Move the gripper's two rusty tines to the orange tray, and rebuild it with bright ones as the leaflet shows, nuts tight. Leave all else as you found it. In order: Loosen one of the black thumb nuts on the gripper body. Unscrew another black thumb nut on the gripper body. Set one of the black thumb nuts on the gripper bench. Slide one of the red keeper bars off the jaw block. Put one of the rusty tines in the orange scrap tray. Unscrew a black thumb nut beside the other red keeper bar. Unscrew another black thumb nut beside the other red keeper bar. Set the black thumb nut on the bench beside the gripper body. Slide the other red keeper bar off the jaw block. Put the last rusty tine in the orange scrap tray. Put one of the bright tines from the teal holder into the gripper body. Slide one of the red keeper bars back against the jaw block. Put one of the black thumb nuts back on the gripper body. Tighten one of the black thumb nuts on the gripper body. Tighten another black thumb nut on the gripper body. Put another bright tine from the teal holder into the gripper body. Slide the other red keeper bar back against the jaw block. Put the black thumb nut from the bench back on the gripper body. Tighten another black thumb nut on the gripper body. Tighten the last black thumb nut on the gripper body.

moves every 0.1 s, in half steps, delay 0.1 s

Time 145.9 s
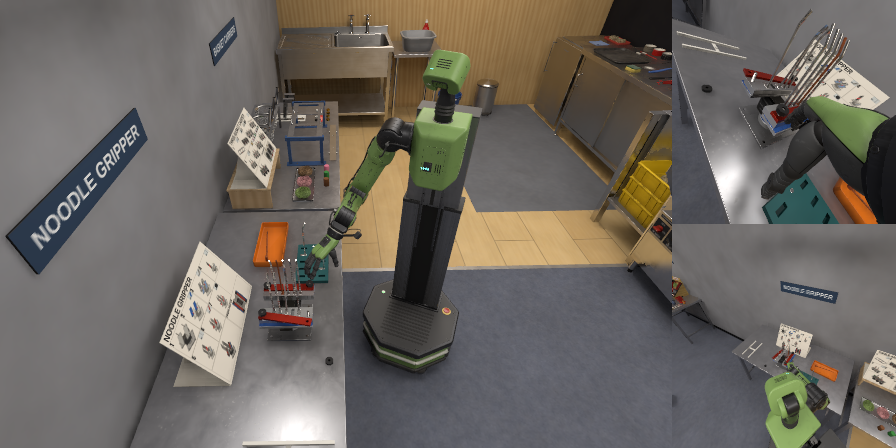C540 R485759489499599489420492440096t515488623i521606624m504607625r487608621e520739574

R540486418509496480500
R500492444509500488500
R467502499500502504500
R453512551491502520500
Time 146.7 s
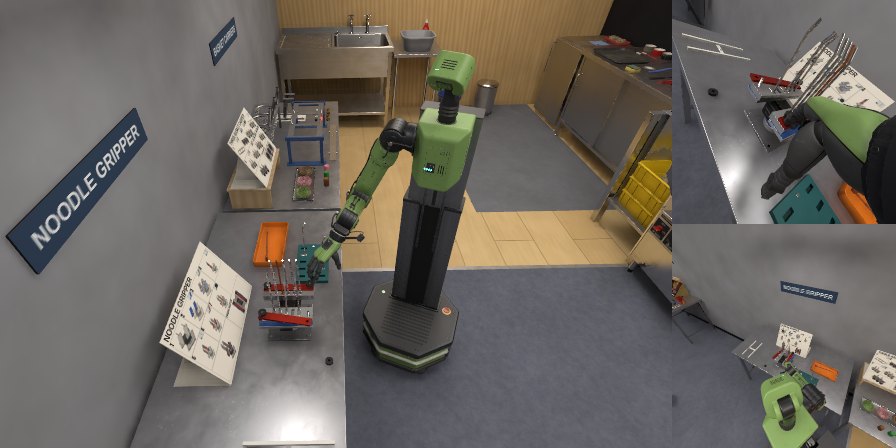C540 R480759492493599485421486440096t515488623i521606624m504606625r487607622e515734584

hold
hold
Rr500499500
hold
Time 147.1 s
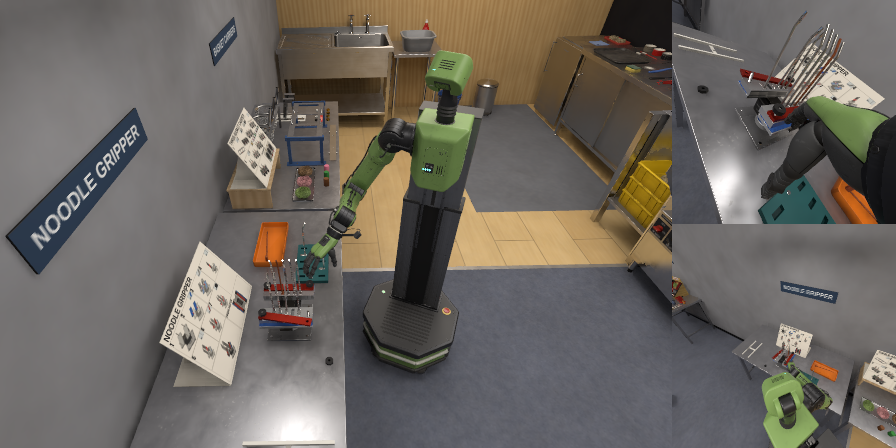C540 R481759491493599485421485441096t515488623i521606624m504606625r488607622e514734585

R495502503
R499502503
hold
R499500503
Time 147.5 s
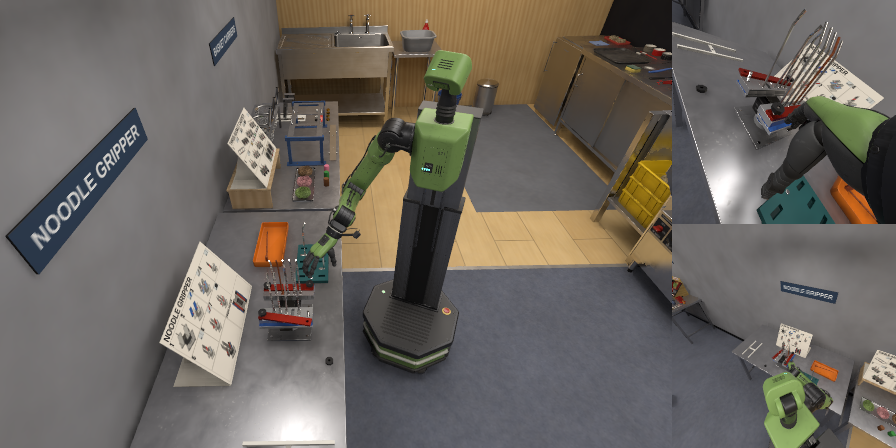C540 R480760492493599485421485441096t515488623i521606624m504606625r488607622e514734586

hold
hold
R530494473507500491500
R556488446512500481500
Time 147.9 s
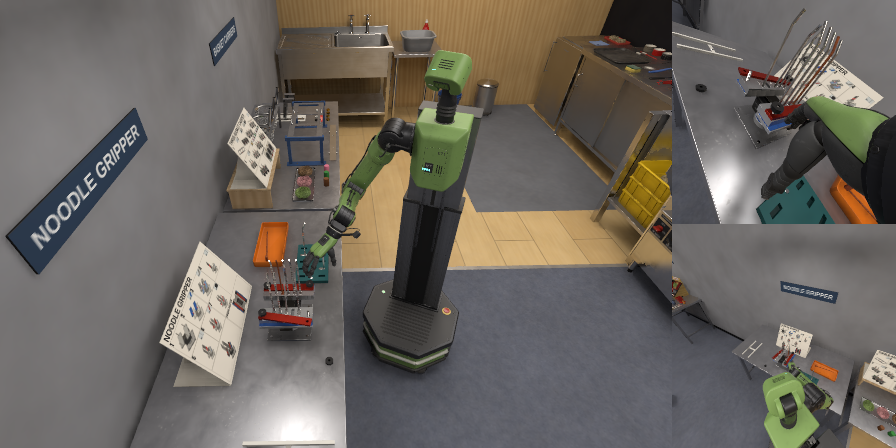C540 R482759491494599487420487441096t515488623i521606624m504606625r487607622e516735583

R563484430513498478500
R547488435508496482500
R523492440508498486500
R496494454508500490500
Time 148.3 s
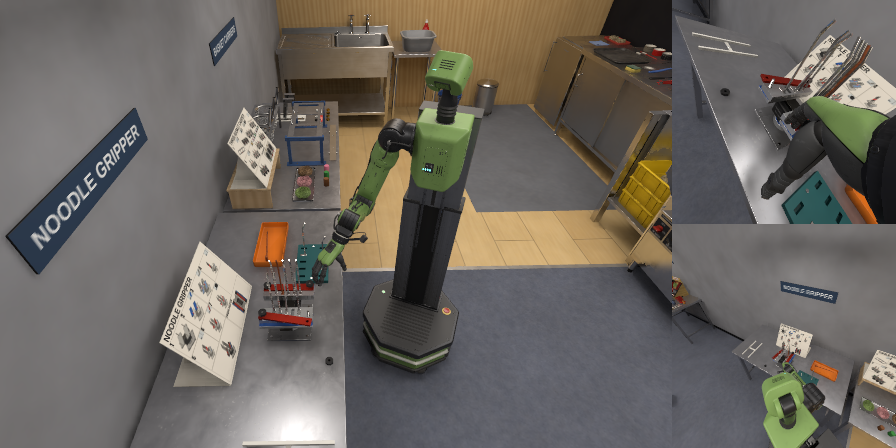C540 R492757478508599494421502439096t515488623i521606624m504606625r487607622e524740561

R470502497500502504500
R456512547491502520500
R451518582487504524500
R449516591486504520500r493511498
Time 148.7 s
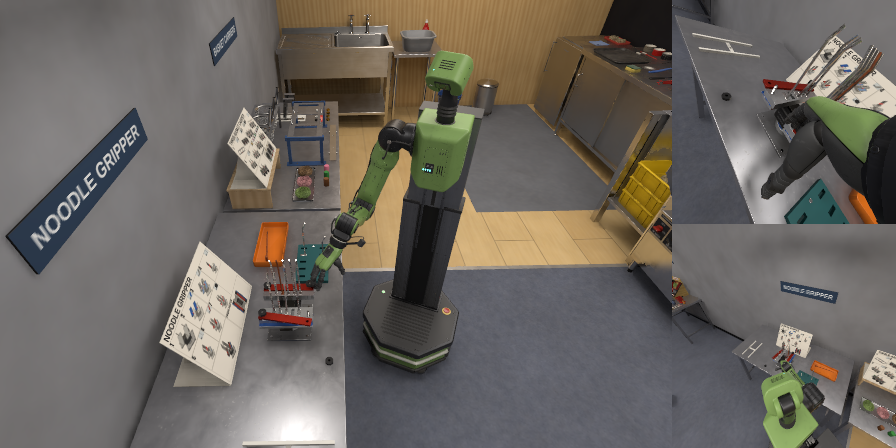C540 R487758480501600491421495439096t515488623i521606624m508603626r492598623e519738571

R458514567491504512500m497508499r497506498
R478508534494502506500m499502499r499501500
R499500510
hold
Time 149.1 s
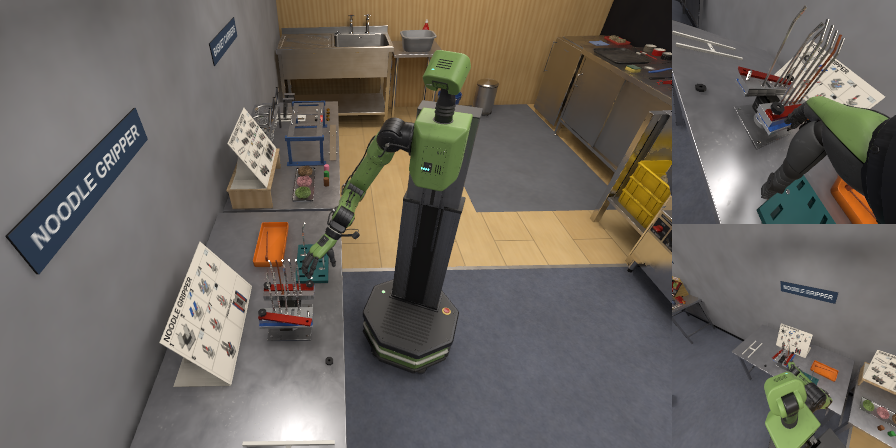C540 R479760492493599485420485441096t515488623i521606624m504607625r487608621e514734585

Rr501499500
hold
hold
hold
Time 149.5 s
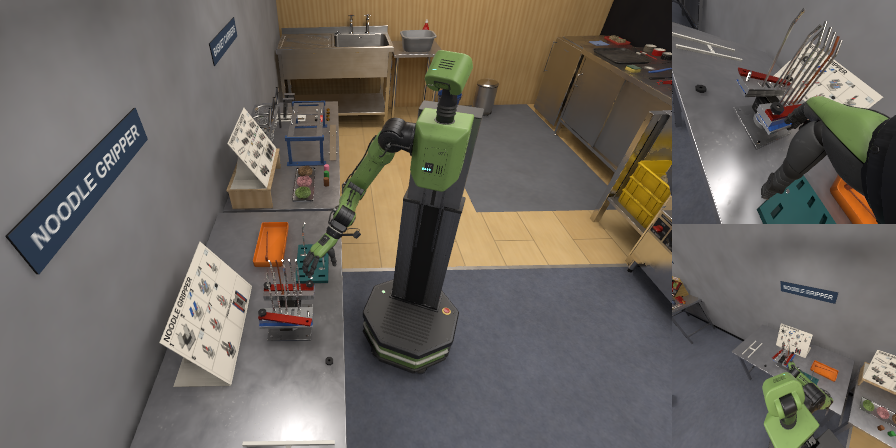C540 R480760492493599485420485441096t515488623i521606624m504606625r488606622e514734585

R503498498
R502498496500498500500
hold
hold
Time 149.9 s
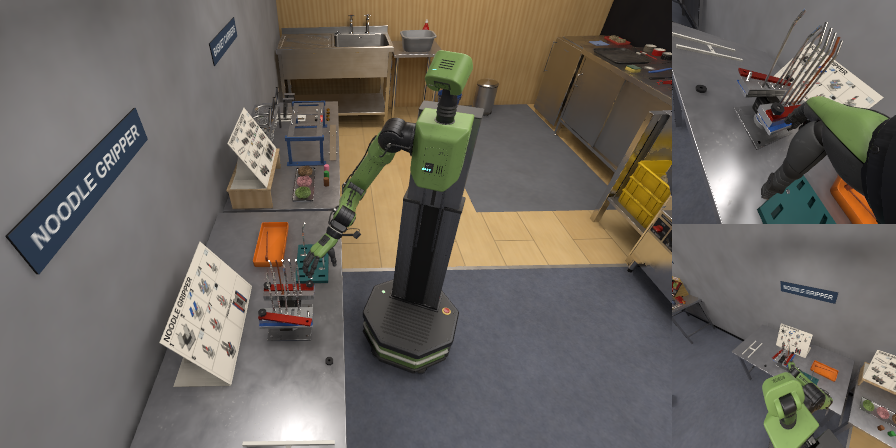C540 R480759491493599485421485441096t515488623i521606624m504606625r488606622e514734585

R502500499
hold
hold
hold
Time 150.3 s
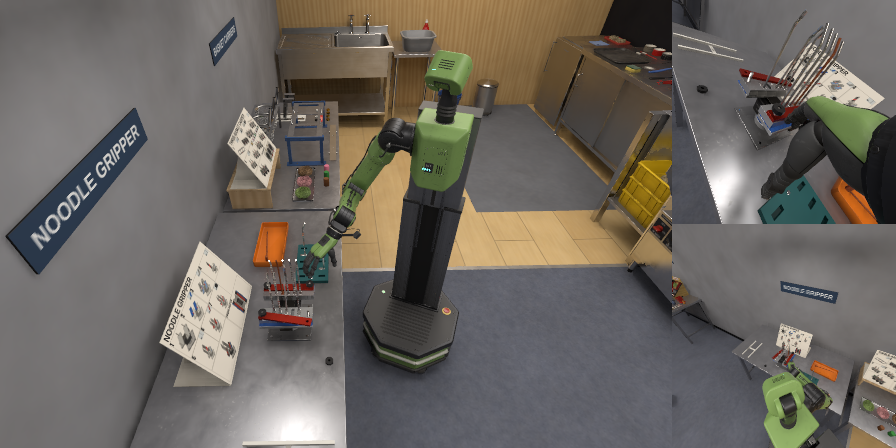C540 R480759491493599485421485441096t515488623i521606624m504606625r488606622e514734585

hold
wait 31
R466488506493496511500
R432474510483490522500
R405458508476482530500
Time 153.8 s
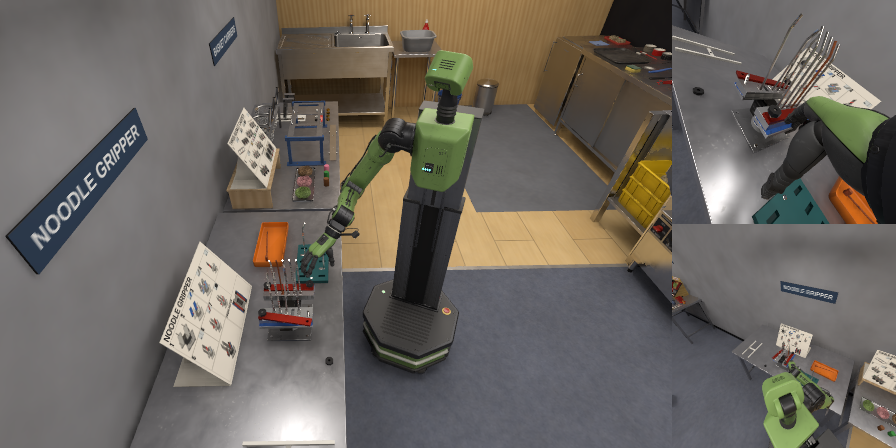C540 R474757492486597480424476439096t515488623i521606624m504606625r488606622e508729590

R394446498475474529500
R388432492479470527500
R388424487484466524500
R391418488492464521500
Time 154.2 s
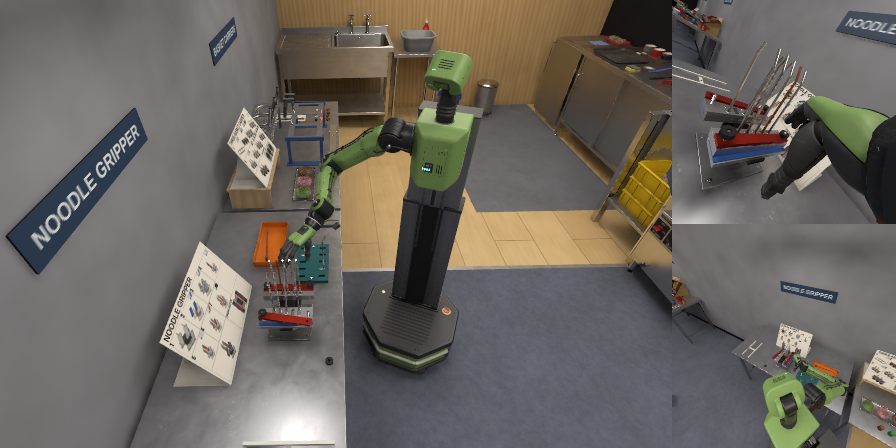C540 R451744491474589462444454431096t515488623i521606624m504606625r488606622e484702600

R394416491499464517500
R407418492505468513500
R423424492508474509500
R447442492508482505500
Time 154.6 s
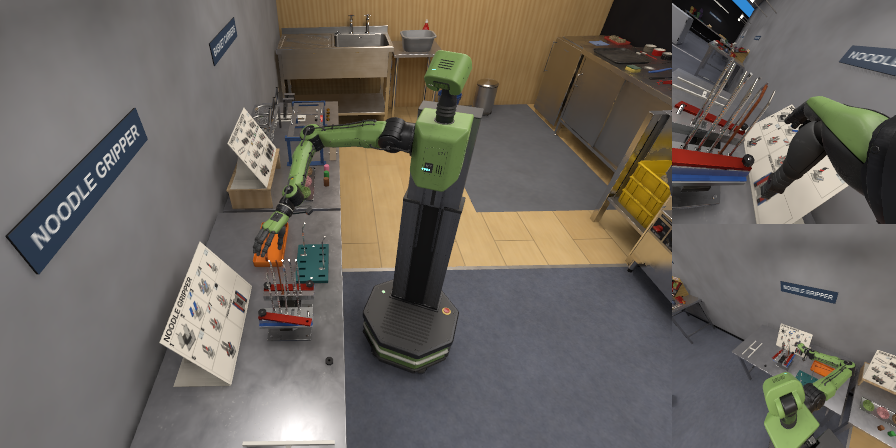C540 R432728489475587458466451420096t515488623i521606624m504606625r488606622e470670595

R467462496505490504500
R485480498
R496492500501498502500
R500500500
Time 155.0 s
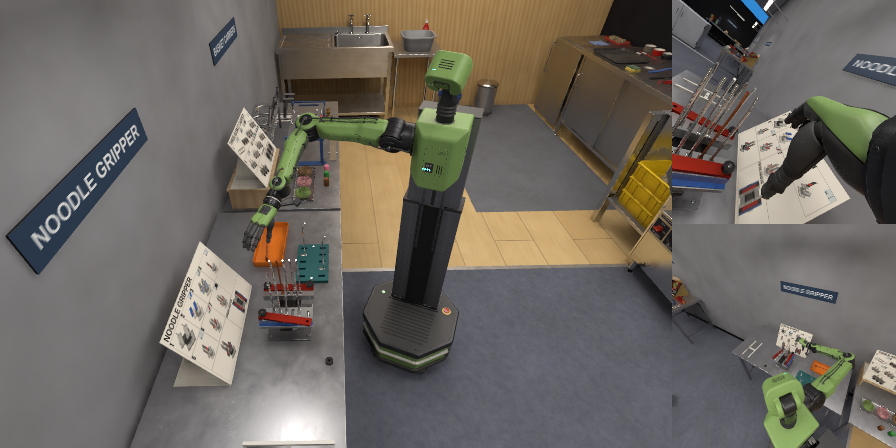C540 R427722489476588459471453417096t515488623i521606624m504606625r488606622e468662592

hold
hold
R500502500
R500512500e500512500
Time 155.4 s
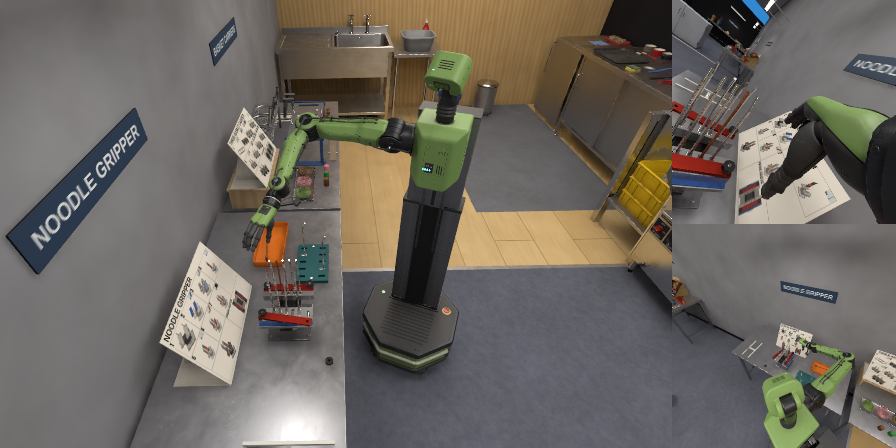C540 R427723489476588459471453417096t515488623i521606624m504606625r488606622e468662592

R500528500e500528500
R502544499e500544500
R499554498e502556503
R499560498e503560505
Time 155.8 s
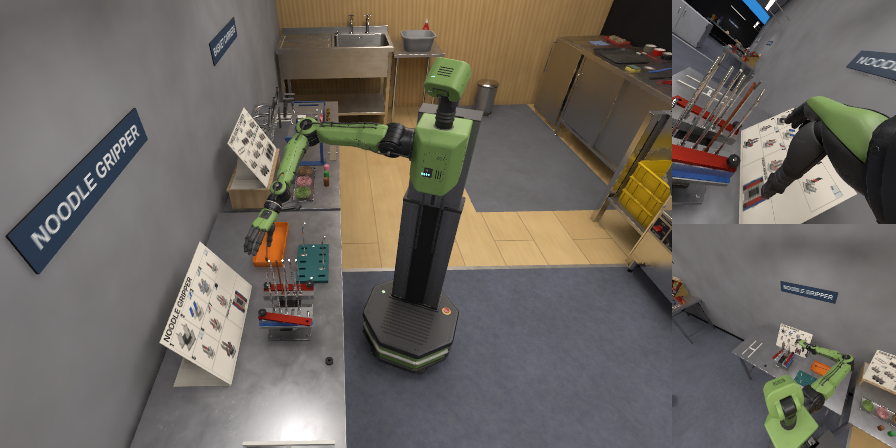C540 R427731489476588459471453417096t515488623i521606624m504606625r488606622e468670592

R499554498e502554503
R500550496e501550502
R500546496e500544500
R500546496e499544498
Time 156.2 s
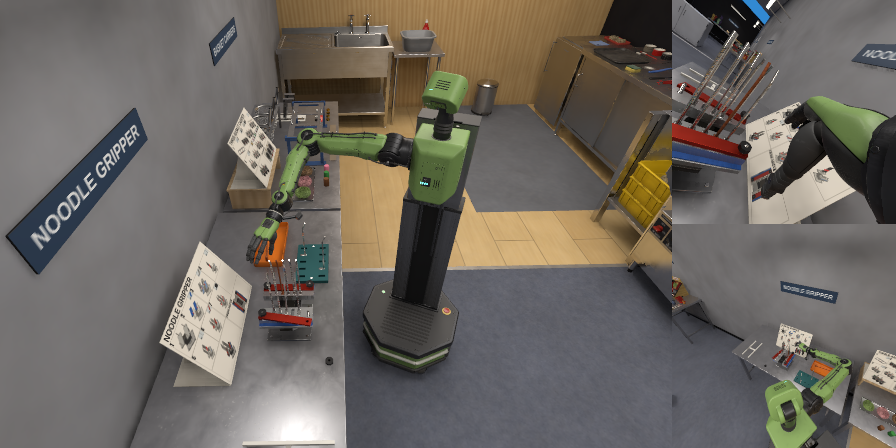C540 R427742489476588458471452417096t515488623i521606624m504606625r488606622e468681593

R500538496e498536497
R500526496e497522495
hold
hold
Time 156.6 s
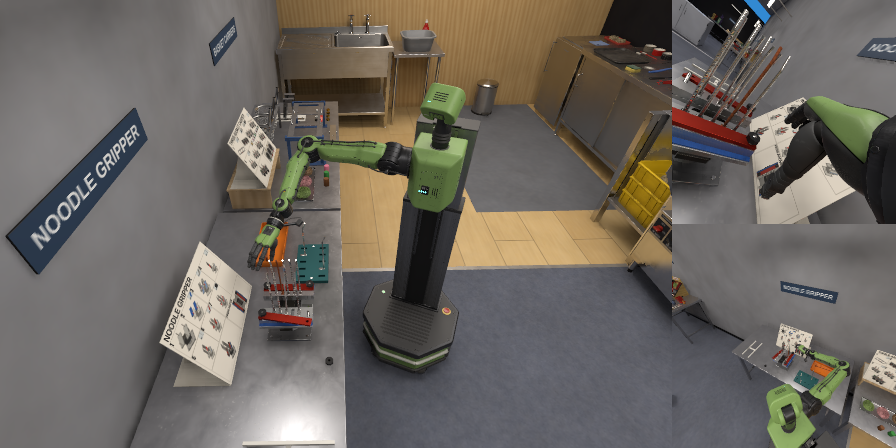C540 R427747489476588459471453417096t515488623i521606624m504606625r488606622e468686592

R501498502
hold
hold
R494508510511492496500
R489514521524482490500
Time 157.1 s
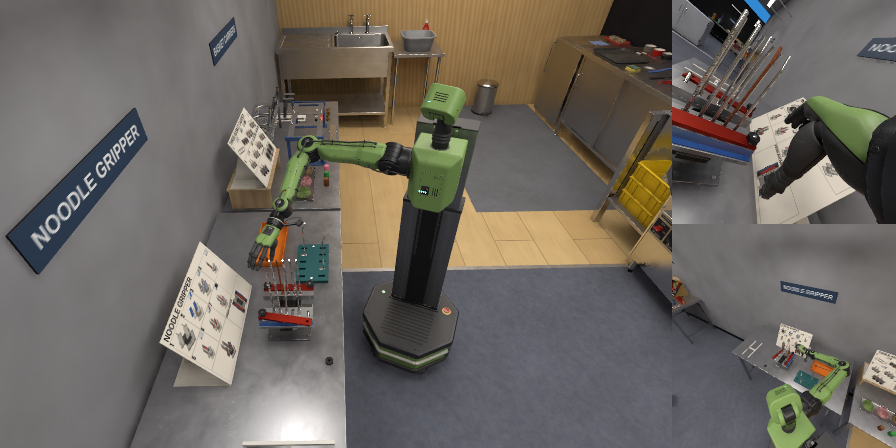C540 R427747490478589460472455415096t515488623i521606624m504606625r488606622e468684591

R485516525537476485500
R484518524547474481500
R487518517554476477500
R491518508556482476500
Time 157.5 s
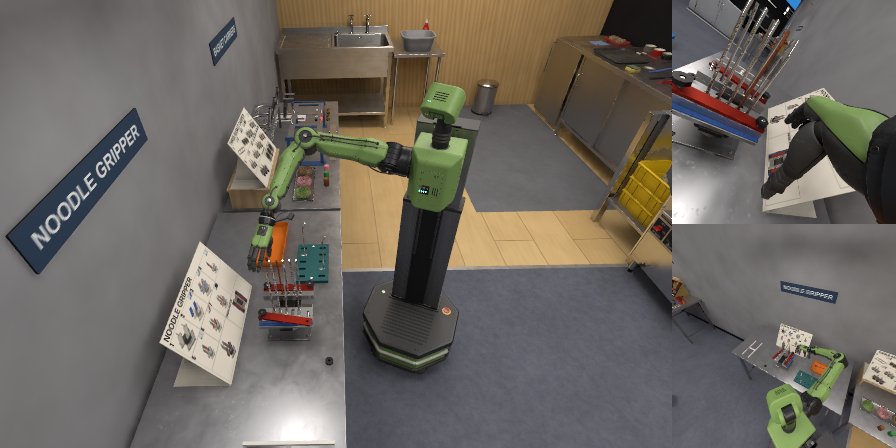C540 R424752496495599487484486402096t515488623i521606624m504607625r488606622e466666572

R497516499552488481500
R502516492545492485500
R504512491533494490500
R505508492522496494500
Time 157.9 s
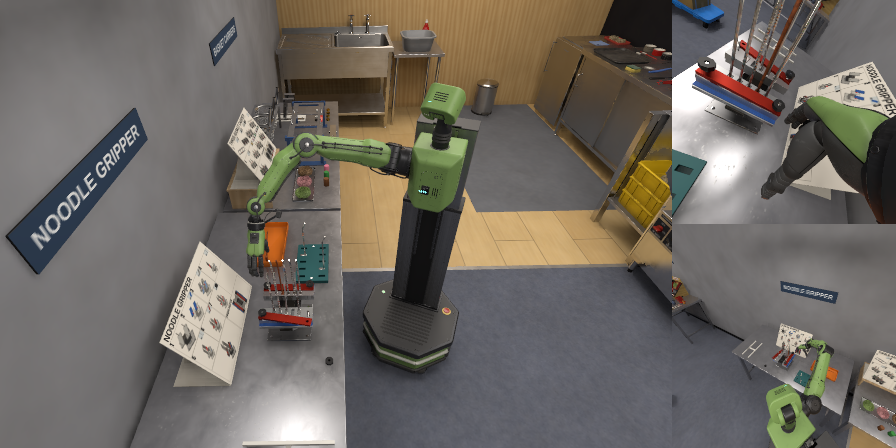C540 R425755496507598518492519402096t515488623i521606624m504607625r488606622e468663549

R502504496511498496500
hold
R500500500500500500500
hold
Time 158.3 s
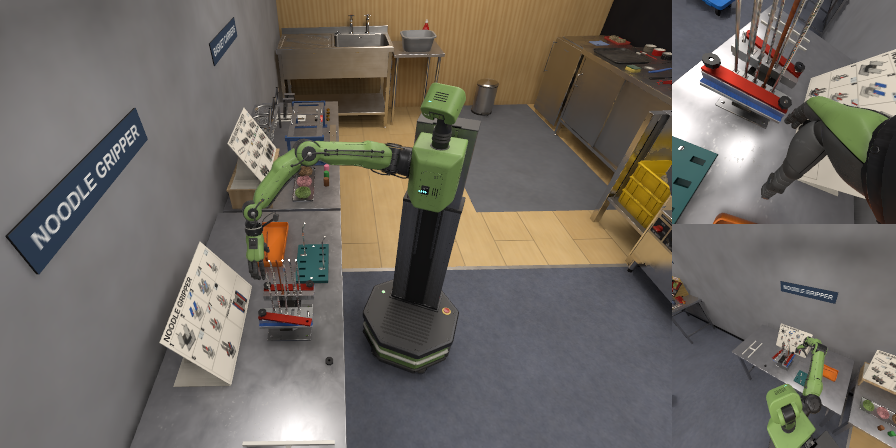C540 R425755496508597523493524403096t515488623i521606624m504607625r488606622e469664545

hold
hold
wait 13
R529502494492498495500
R559504490486496492500
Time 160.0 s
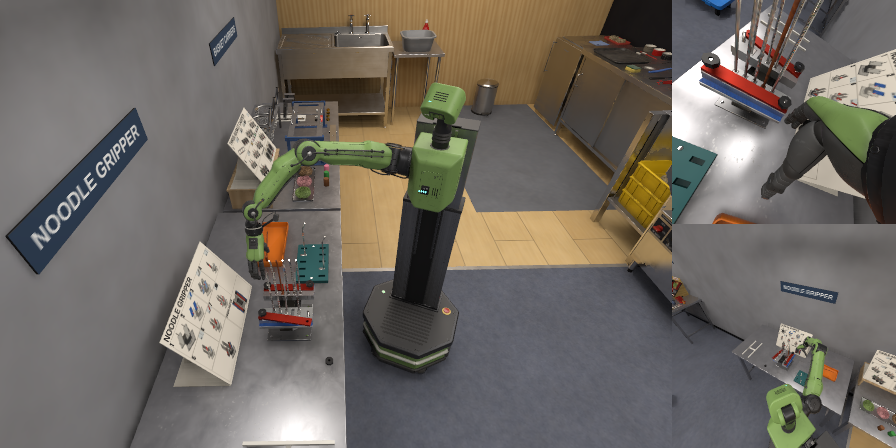C540 R427755495509597522493522403096t515488623i521606624m504607625r488606622e468663546

R575504493480494491500
R571506495482496492500
R560506483487500498500
R538502470494504506500
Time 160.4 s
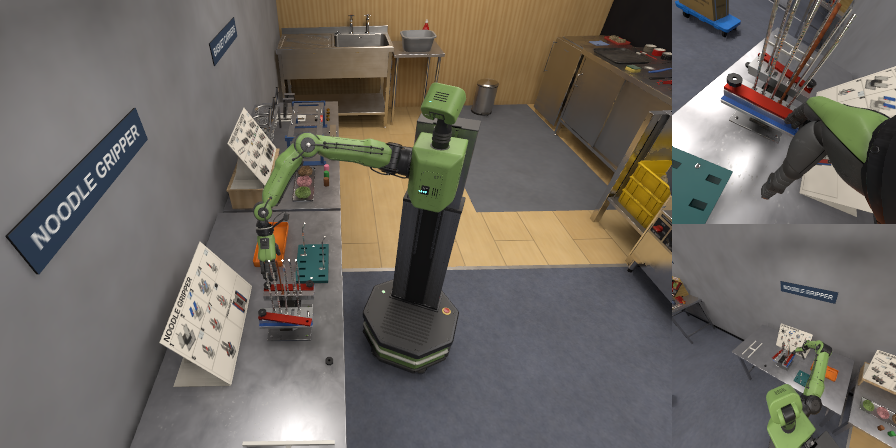C540 R441757493512599510496511401096t515488623i521606624m504607625r488606622e468660554

R487494470510504506500
R437486484526504505500
R404484492534504506500
R401488498528506509500r494510498
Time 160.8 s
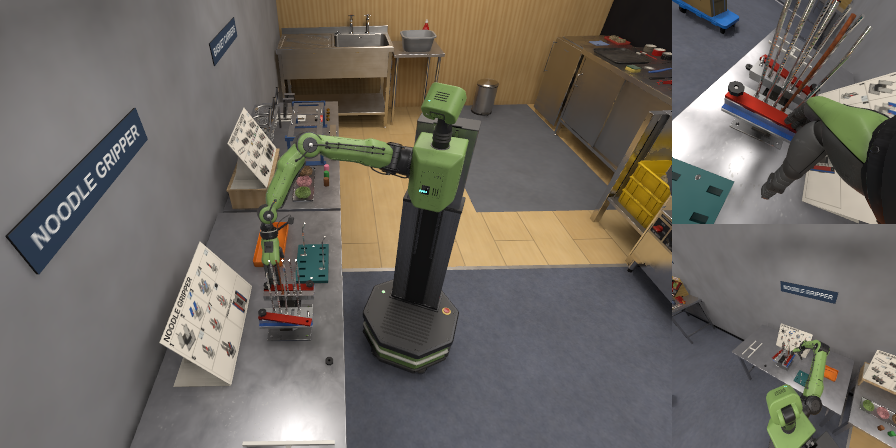C540 R434754490509597523495524403096t515488623i521606624m509598626r490602623e470661541

R441504514507504503500m495510500r497507498
R497512530485502498500i497505498r499502500
R561512532472496491500m500501500r500499500
R597508515471494490500i500501500m500499500
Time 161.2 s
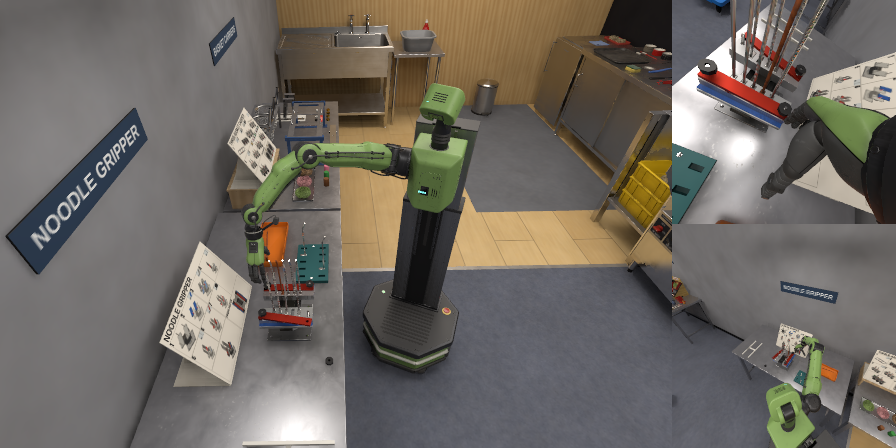C540 R428755493510597521493522403096t515488623i521605625m504608626r487608621e468661548

R588508483479498496500
R549504464491502505500
R486496469510504506500
R435488485527504503500
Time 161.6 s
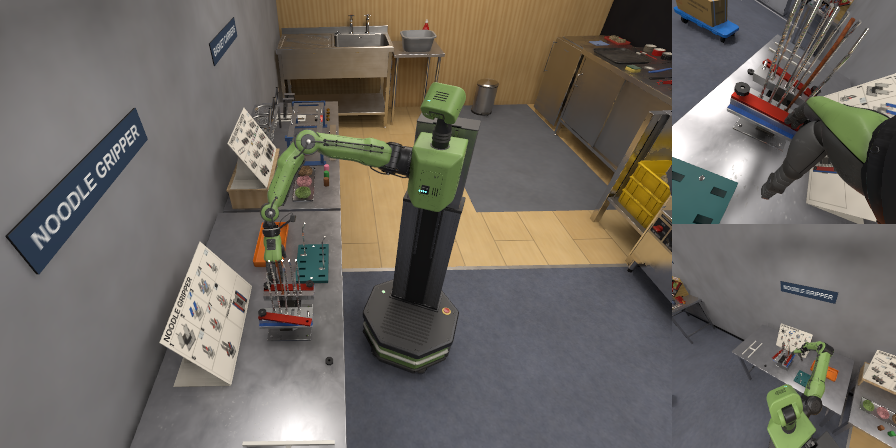C540 R443757489510599510495510401096t515488623i521606624m504607625r488606621e469658551

R404484494534504506500r498503500
R400488496530506508500r494510499
R440504512508506502500m497509499r497507499
R497514530485502498500m498503499r499501500
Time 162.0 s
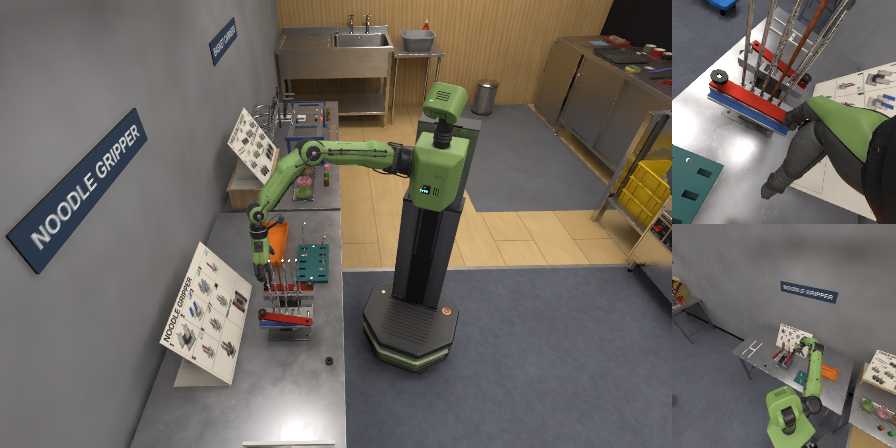C540 R427753490508595529493529405096t515488623i522603625m504605626r488607622e470664538

R561510532472496491500m499501500
R597506515471494490500m499500500
R589508485479498496500
R549506464491502505500
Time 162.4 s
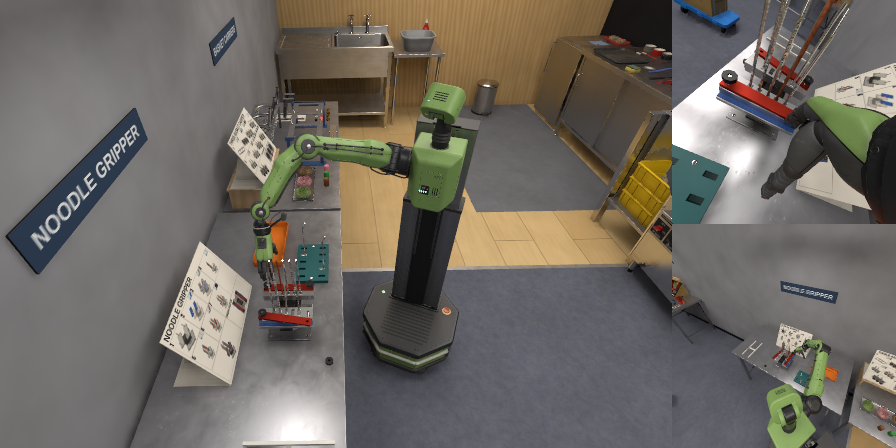C540 R440756494513599511497512401096t515488623i521606624m504607625r487607622e468660554

R484496470510504506500
R435486485527504503500
R404484494534504506500r497502499
R400488496528506509500r495510497
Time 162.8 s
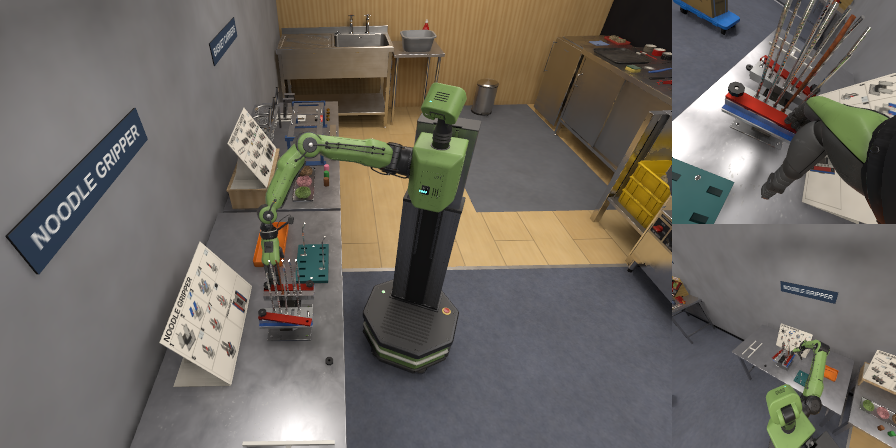C540 R437754490510597521495522402096t515488623i521606624m508603626r492599624e470661541

R440504512508506505500m497509499r497506498
R497514530485502498500m499503499r499501500
R561512532471496490500
R597506515470494488500m499500500
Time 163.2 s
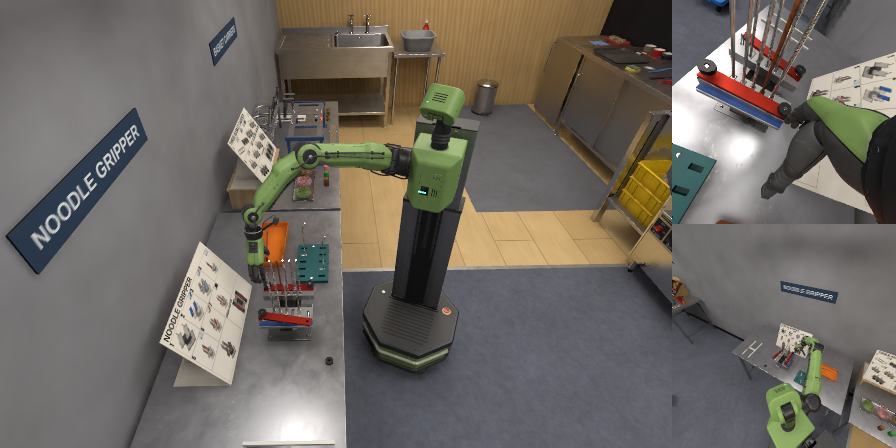C540 R428755493510597521494522403096t515488623i521606624m505607625r487608621e468662548

R587506486479498496500r500499500
R549506464491502505500
R486498469511504507500
R435488485528504504500
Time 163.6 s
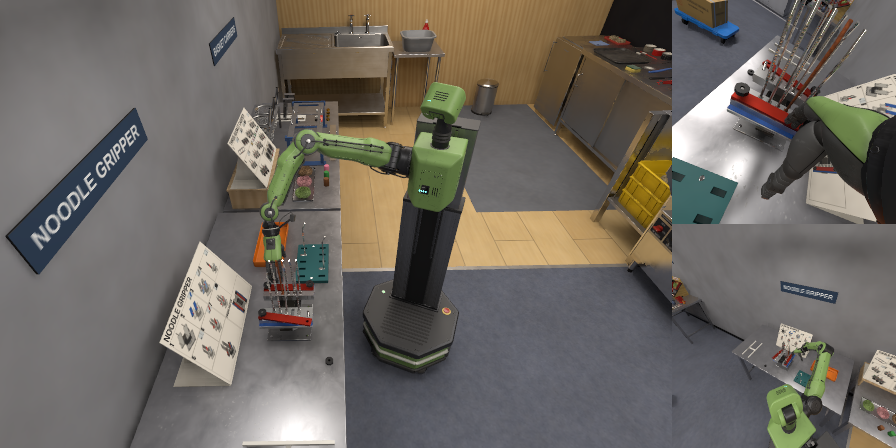C540 R443757489511599509495510401096t515488623i521606624m504607625r488607621e469659551

R404482494534506506500r498502500
R398488497530506508500r495510498
R440504512508504502500m497509499r497506499
R497512530484502496500m498503499r498501500
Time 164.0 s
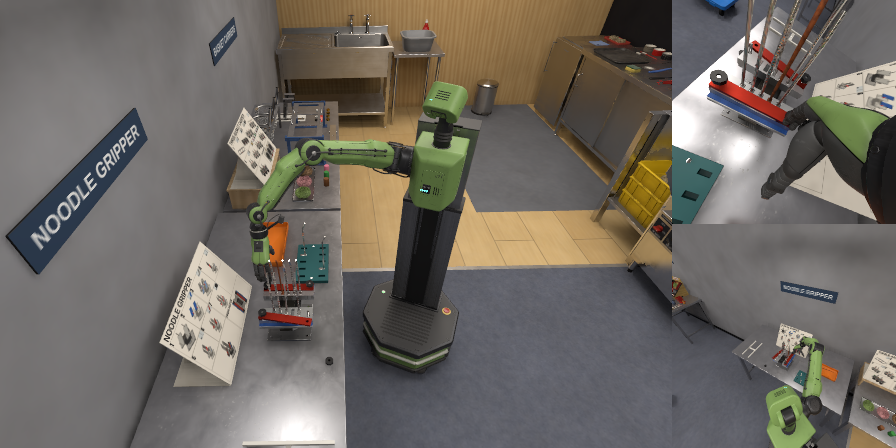C540 R427753491507595529493530405096t515488623i522603625m504605626r489607622e470663538

R561512532471498490500m499500500
R597508515470494488500m499500500r500499500
R588508483479496496500
R549506464491502505500
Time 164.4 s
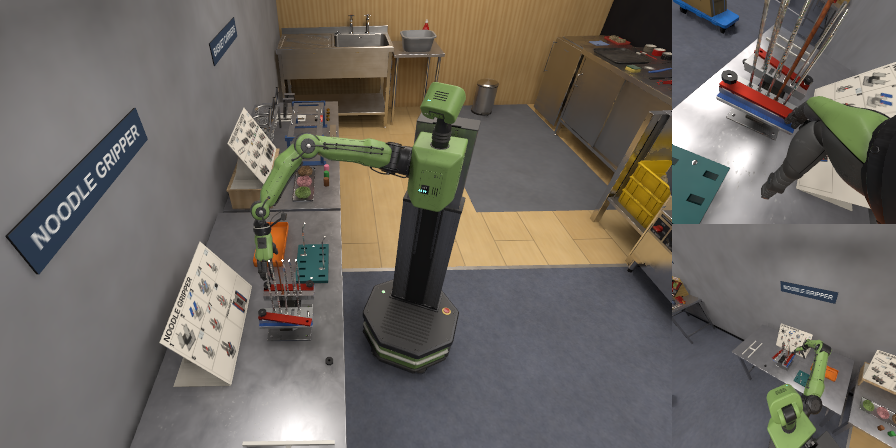C540 R440756494513599511497512401096t515488623i521606624m504607625r487607622e468659554

R486498469510504506500
R435488485525504504500
R403484493534504506500r497503499
R397488496530506508500r495510498
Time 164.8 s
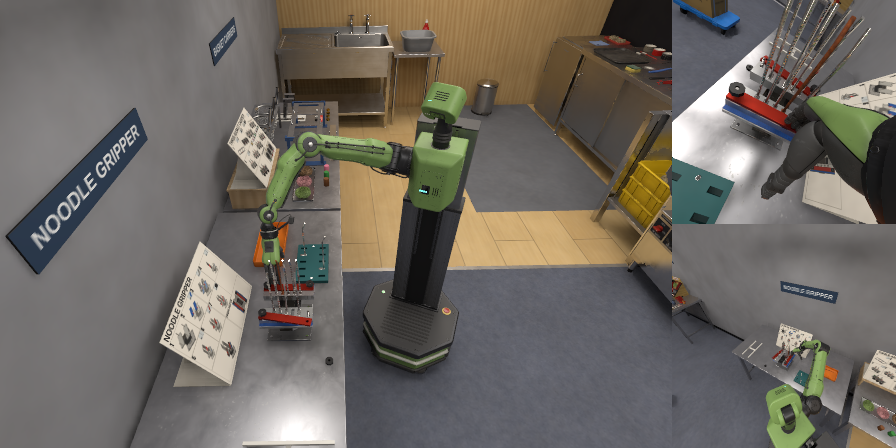C540 R434754490509597523495524403096t515488623i521606624m508598626r490603623e470660542

R440502512508504502500r497506499
R497512530484502496500r499501500
R561512532471496490500
R597508515470494488500
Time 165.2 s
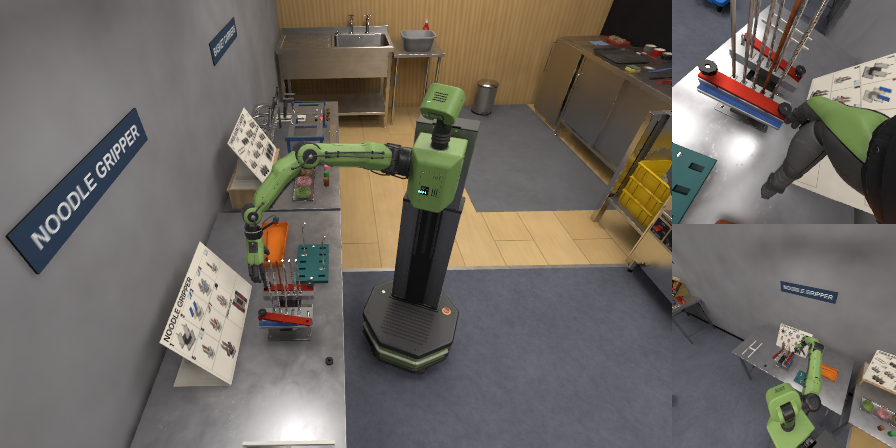C540 R429755493510597521494522403096t515488623i521606624m504607625r487608621e468661548

R586508484479498496500r500499500
R549506464491504505500
R487496470511504507500
R436486487526502505500
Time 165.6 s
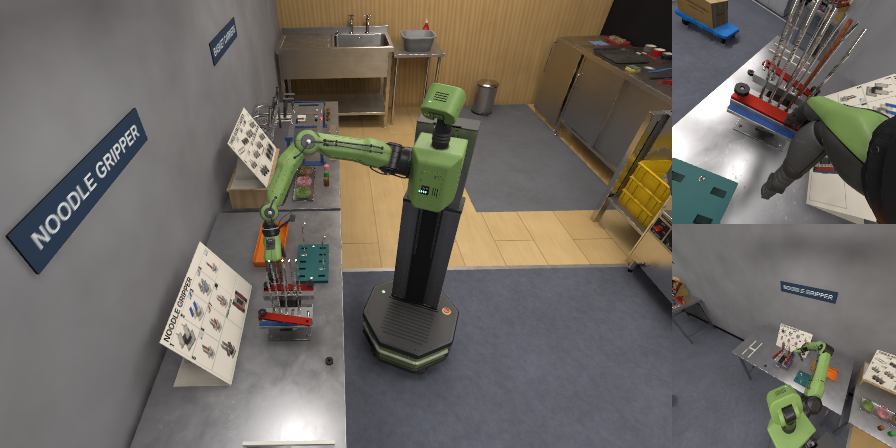C540 R443757490511599509495510401096t515488623i521606624m504607625r488605622e469658551

R398482500534504506500r497504499
R389488505532506507500r494511498
R420498503522506506500m497508499
Rm499502499r500501500
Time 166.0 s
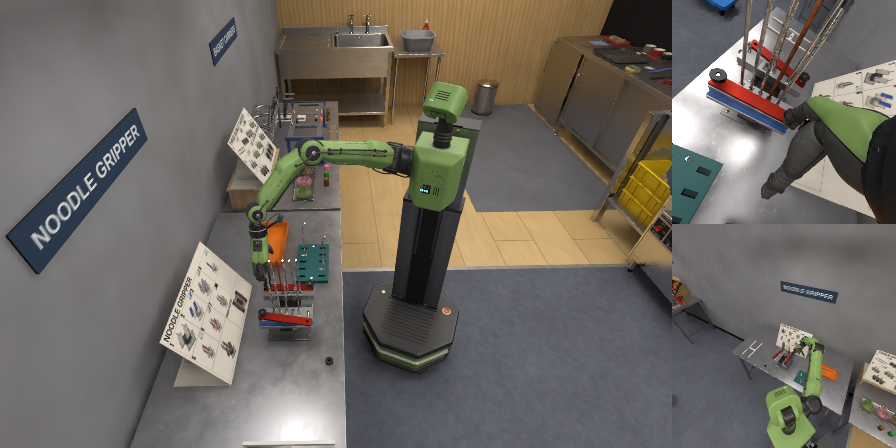C540 R425753491507595530493530405096t515488623i522605624m504606625r487608621e471665537

Rr501499500
Rm499500500
Rr500499500
hold
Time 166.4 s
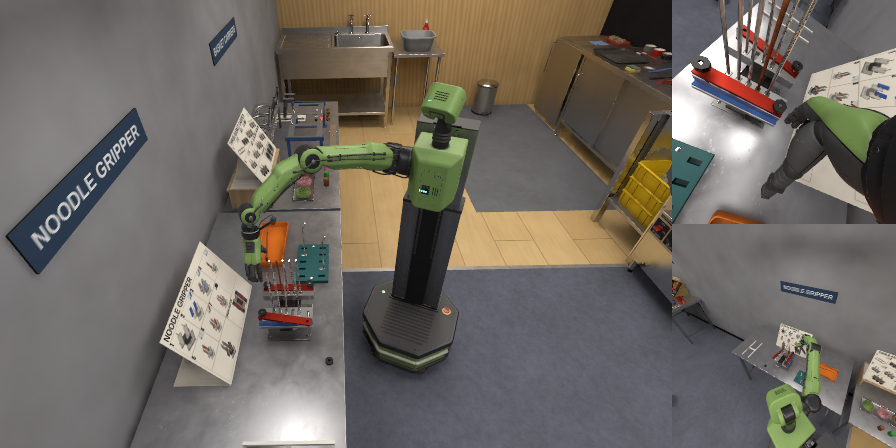C540 R424753492507595532492532406096t515488623i521606624m504607625r488607621e471665536

R496504500
hold
R501500502
hold
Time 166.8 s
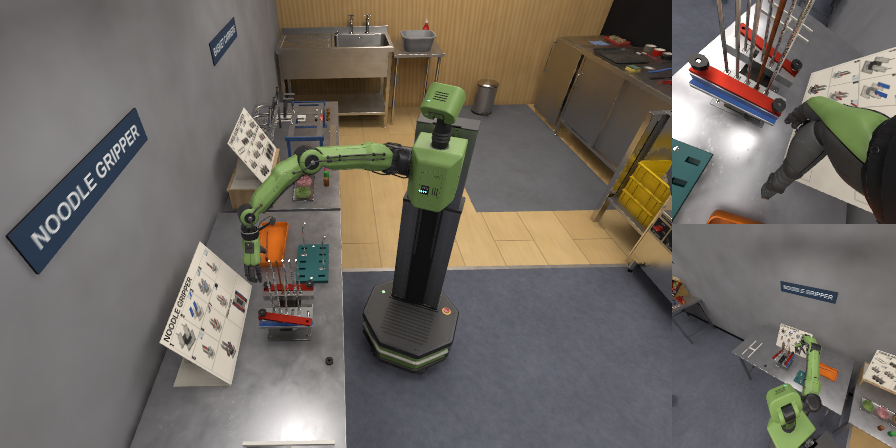C540 R423753492507595532492532406096t515488623i521606624m504607625r488607621e471666536

hold
hold
hold
hold
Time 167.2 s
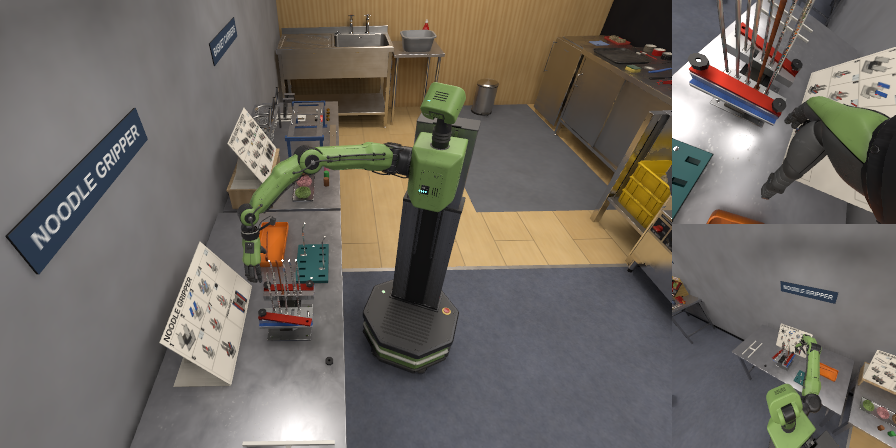C540 R423753492507595532492532406096t515488623i521606624m504607625r488607621e471666536

hold
hold
hold
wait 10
R531506514484498493500
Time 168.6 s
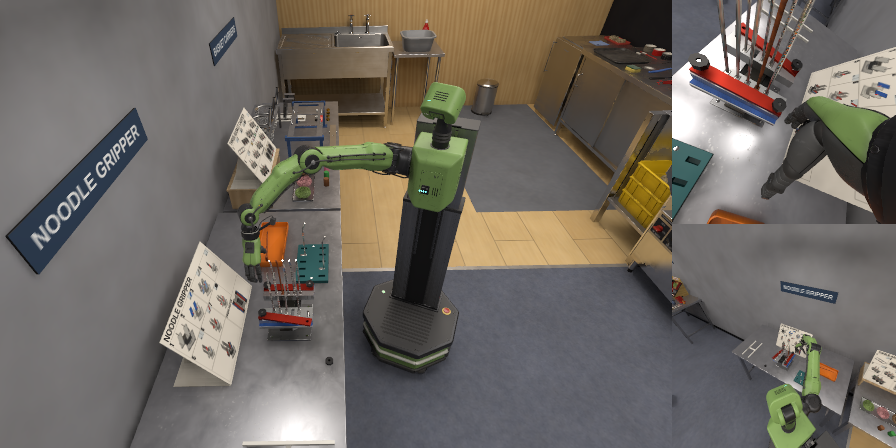C540 R423753492507595532492532406096t515488623i521606624m504607625r488607621e471666536

R565512524468496489500
R583512523465494488500
R578508510473492490500
R564506486484496496500
